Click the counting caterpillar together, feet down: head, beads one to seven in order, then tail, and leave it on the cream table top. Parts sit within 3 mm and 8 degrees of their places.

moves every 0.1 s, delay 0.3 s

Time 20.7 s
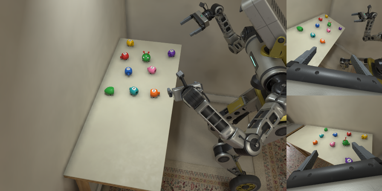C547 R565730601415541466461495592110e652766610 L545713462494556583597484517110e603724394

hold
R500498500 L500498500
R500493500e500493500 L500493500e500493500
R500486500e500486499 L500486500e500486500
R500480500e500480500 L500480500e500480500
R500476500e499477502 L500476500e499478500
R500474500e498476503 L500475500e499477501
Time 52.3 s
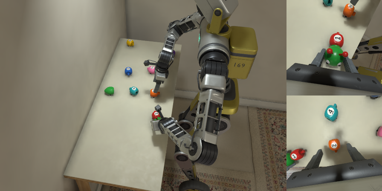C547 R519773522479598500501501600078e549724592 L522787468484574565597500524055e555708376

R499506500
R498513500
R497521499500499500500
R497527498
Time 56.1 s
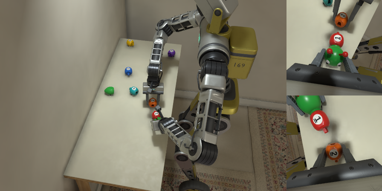C547 R516787500501598480400500496046e532714580 L522787468484574565597500524055e555708376

R501502495
hold
hold
hold
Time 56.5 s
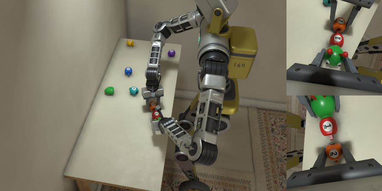C547 R516788495505598480403500475046e529714573 L522787468484574565597500524055e555708376

R501500498
R501500494499499500500
R502500492
R502500492
R502500491
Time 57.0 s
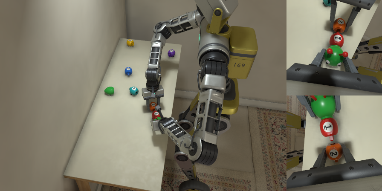C547 R517788494505598480403500476046e529714572 L522787468484574565597500524055e555708376

R502500490 L500500501
R503500487 L499500506
R503500486 L497500511
R505499483 L496499516
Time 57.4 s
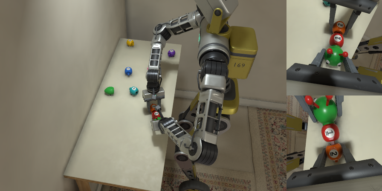C547 R517788490505598480403500475046e528715570 L522787468484574565597500524055e555708376

R505499480 L495499519
R506499479 L496499520
R506499482 L497499518
R505498490 L499499510
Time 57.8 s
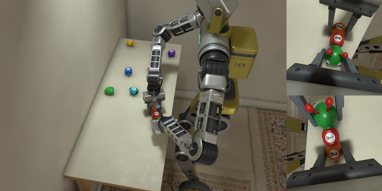C547 R518789489504599483403500475047e527715566 L522787469484576563597500524055e555709377

R503498498 L501499503
R501499503 L501499500
R500499506 L501500497
R499500507
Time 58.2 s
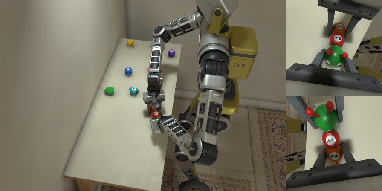C547 R518789488504599483403500476047e527715565 L522787469484576563597500524055e555710377

hold
L501502495
hold
R499501505501499500517
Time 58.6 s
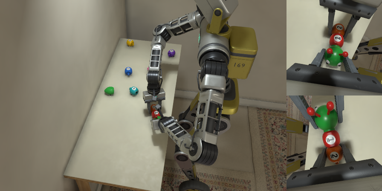C547 R518788488505598479403500475047e528715568 L522786470484574566597500524055e555709377

R499500506
R499499505
R500498501
R499498501
R498497505500501500500
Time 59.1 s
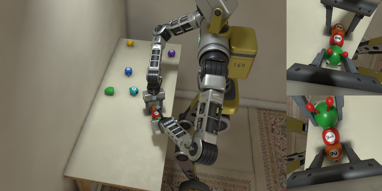C547 R518788489505598480403500475064e528715569 L522787469484574565597500524055e555708376

R497496511500503500514
R493491527500510500500
R489486542499517500500e510487541
R487485552498524500500
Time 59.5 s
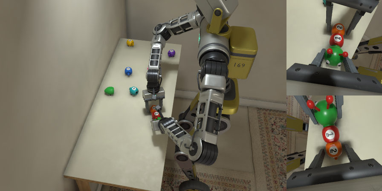C547 R517787490505598479403500475064e528714570 L522787469484574565597500524055e555708376

R486487556498528500500
R485489559498530500500
R485491559498530500500
R485492559498530500500
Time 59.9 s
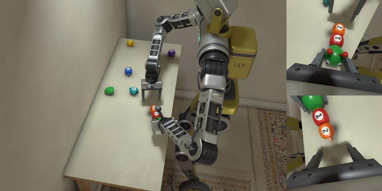C547 R513782507500597477400500499078e533710586 L522787469484574565597500524055e555708376

R484492560499530500500
R484492561499529501500
R485492560499528501500e530483524
R485492560499528501500e527483520
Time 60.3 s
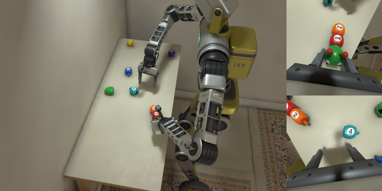C547 R506778532489597477410500543078e547705605 L523787469484574565597500524055e555708376

R484492561499529502500e526485516 Le496498500
R485493562499529502500
R485494562499529502500
R485494561500529502500
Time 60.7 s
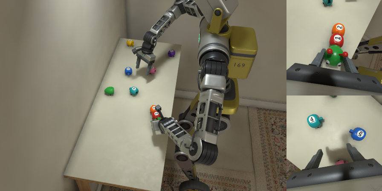C547 R499774559479596482436501577078e560698616 L522787469484574565597500524055e555708376

R486494561500529502500
R486494562500530502500
R486495563501530502500
R486496563501531502500
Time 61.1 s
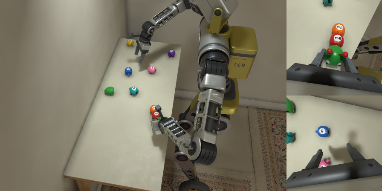C547 R493771586470595492476500597078e569693621 L522787469484574565597500524055e554708376

R486497563501532502500
R487500561501533502500e486502496
R487503557501533502500e481503494
R490509546502528502500
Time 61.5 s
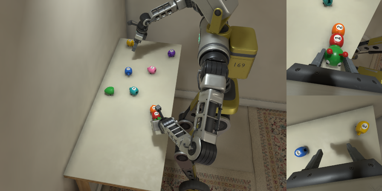C547 R486769613467594507522500598078e571692622 L523787469484574565597500524055e554708376

R493513533502522501500
R496511518501512500500
R498507506501504500500
R499504501
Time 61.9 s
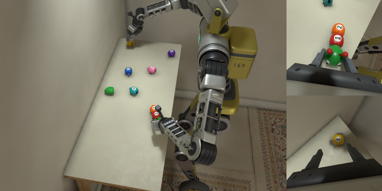C547 R481770637472593523564501577078e564694619 L522787469484574565597500524055e554708376

hold
hold
hold
R500505500
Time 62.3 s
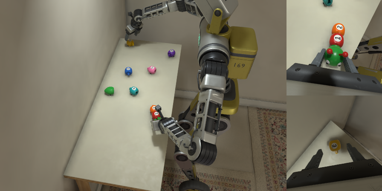C547 R480774642474593527572500569078e560696617 L523787469484574565597500524055e554708376

R499512502
R497521503500499500500
R495526504
R496525503500499500500
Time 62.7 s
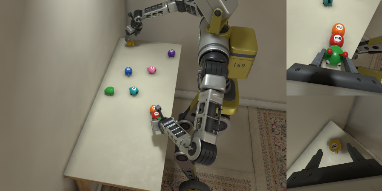C547 R480776642474593527572500569078e560697617 L523787469484574565597500524055e554708376

R497520503500499500488
R498513502
R499507501
hold
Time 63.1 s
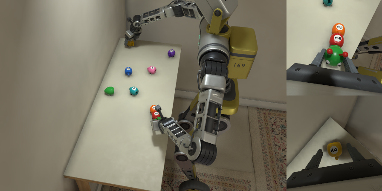C547 R478786644474593526571500570078e555702612 L522787469484574565597500524055e554708376

hold
R499500499500500500468
hold
hold
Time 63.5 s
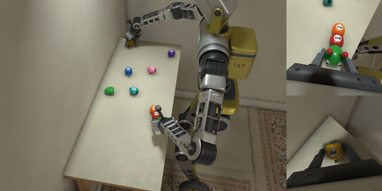C547 R478789644474593526571500571066e553704610 L522787469484574565597500524055e554708376

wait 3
R501497494500495500500
R503493486500488500500
R506492469500478500500
R510492452500469500500
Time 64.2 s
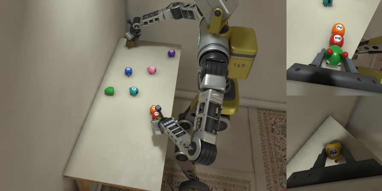C547 R478789644474593526571500571047e553704610 L522787469484574565597500524055e554708376

R512492443500466500500
R513492441499467500500
R513492441499468500500
R514493441500469500500
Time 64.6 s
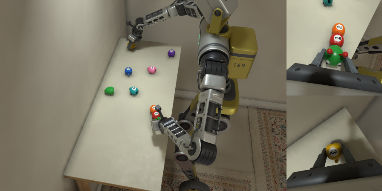C547 R480785631467593518546499589047e562701616 L522787469484574565597500524055e554708376

R514493440500470499500e504493503
R514494440499471499500
R513493441499471500500
R514494441500471500500
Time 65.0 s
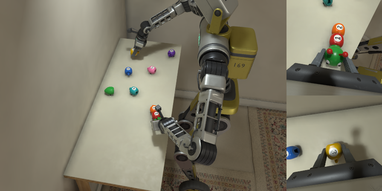C547 R486782606462593500499499600047e569697620 L523787469484574565597500524055e554708376

R515494441500472500500
R515494441500472499500
R515495442500471499500
R515496442499471500500e478504490
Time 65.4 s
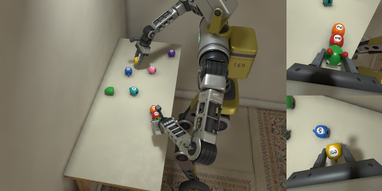C547 R492779580466593484457500590047e568697620 L522787469484574565597500524055e554708376

R516496442499472500500e475506487
R516497442500471500500e473509483
R516499442500470500500e470511479
R516501443500470500500e468511475
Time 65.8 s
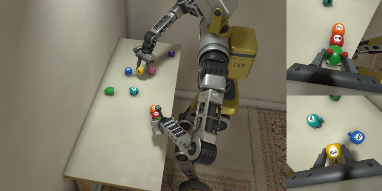C547 R499777554476593471423500564047e561699616 L523787469484574565597500524055e554708376

R517505444500470499500e467512470
R516509446500470500500e467512465
R514515452500473500500
R511520461500477500500
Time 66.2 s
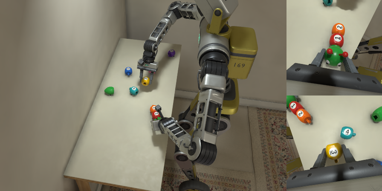C547 R507776529491593464403500524047e548704607 L523787469484574565597500524055e554708376

R508521474499485500500
R504518485499492500500
R502512494
R501506498
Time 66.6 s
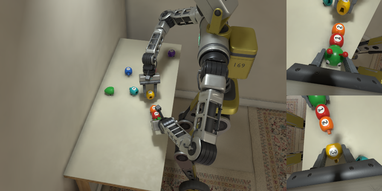C547 R513783508507593464401500483047e536709592 L522787469484574565597500524055e554708376

R500502499
hold
hold
hold
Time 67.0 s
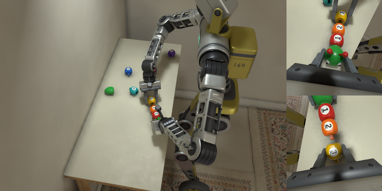C547 R514788504509593464403500476047e535713587 L522787469484574565597500524055e554708376

R500500498
R501501495
R502501492
R502500491
R502500491
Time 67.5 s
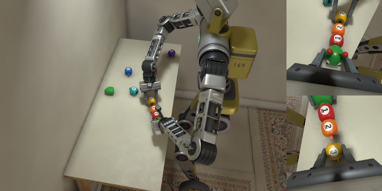C547 R514788504509593464403500476047e535713587 L522787469484574565597500524055e554708376

R503500490 L500500501
R503500488 L498500506
R503500486 L497500511
R504500483 L496499515
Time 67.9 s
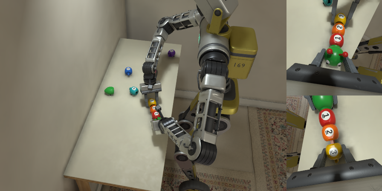C547 R515788500509593464403500476047e534714584 L522787469484574565597500524055e554708376

R505500480498499500500 L496499519
R506500479
R506500481 L496499518
R504500487 L497499512
